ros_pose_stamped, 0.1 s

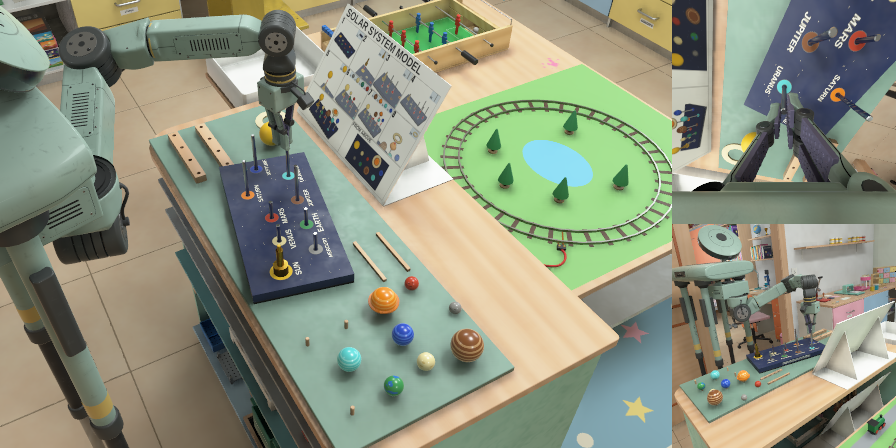R 693 69 139, 0 0 -100, -100 -8 0, 6. Base. Camera -17 -914 1029, 48 55 -69, 75 -66 0
pose: {position: {x: 0.6934, y: 0.0688, z: 0.1386}, orientation: {x: 0.735, y: -0.678, z: -0.002, w: 0.000}}
gripper: {position: 0.0064}
base: {forward: 0.0000, left: 0.0000, turn_left: 0.000}

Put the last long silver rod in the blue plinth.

pose: {position: {x: 0.6933, y: 0.0687, z: 0.1336}, orientation: {x: 0.735, y: -0.678, z: -0.001, w: 0.000}}
gripper: {position: 0.0000}
